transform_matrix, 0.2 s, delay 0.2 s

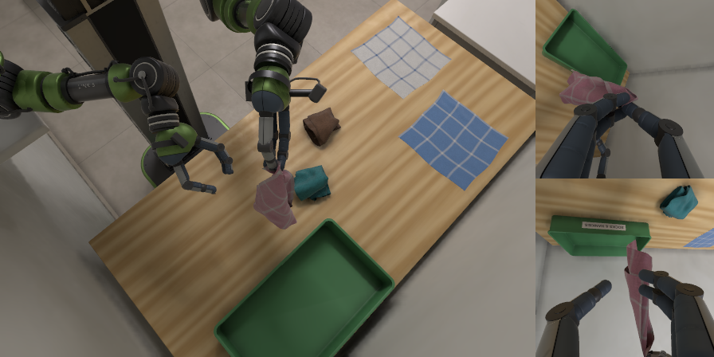R 432 -85 1084, 81 19 -56, -24 97 -1, 36, tips 0 -27 145, 12 27 146, -12 26 146. L 528 -14 1235, 58 -49 -65, 25 -65 72, 0, tips 0 4 144, 12 -2 146, -12 -3 146. Base. Camera 675 -167 1750, -24 23 -94, 68 74 1
right matrix: -0.537 -0.236 0.810 0.432 -0.143 0.972 0.188 -0.085 -0.831 -0.015 -0.555 1.084; gripper: 0.036; thumb: 0.000 -0.027 0.145; index: 0.012 0.027 0.146; middle: -0.012 0.026 0.146
left matrix: 0.773 0.249 0.584 0.528 0.580 -0.652 -0.489 -0.014 0.259 0.717 -0.648 1.235; gripper: 0.000; thumb: 0.000 0.004 0.144; index: 0.012 -0.002 0.146; middle: -0.012 -0.003 0.146
base: 0.000 0.000 0.000

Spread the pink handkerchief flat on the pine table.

right matrix: -0.456 -0.046 0.889 0.448 -0.036 0.999 0.033 -0.061 -0.889 -0.017 -0.457 1.088; gripper: 0.035; index: 0.012 0.025 0.146; middle: -0.012 0.026 0.147
left matrix: 0.772 0.248 0.585 0.528 0.580 -0.651 -0.490 -0.014 0.259 0.717 -0.647 1.235; thumb: 0.000 -0.017 0.131; index: 0.012 0.018 0.135; middle: -0.012 0.016 0.135
